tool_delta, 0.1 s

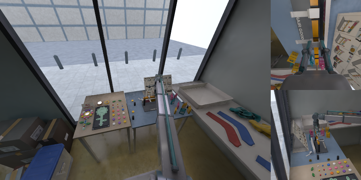R 246 690 848, 0 100 0, -20 0 98, 24. Base. Camera 823, 0 60 80, 100 0 0

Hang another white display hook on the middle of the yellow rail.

R500500516500500500477 B500500500
